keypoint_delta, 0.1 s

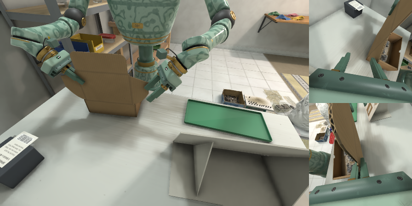R -289 309 482, 70 71 -9, -13 0 -99, 3. L -15 312 411, -70 71 -12, -16 0 99, 60. Base. Camera 1297, 1 66 75, 100 -1 0

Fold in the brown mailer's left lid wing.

R500500500500500495501500504 L498500513505500522490500511 B500500500
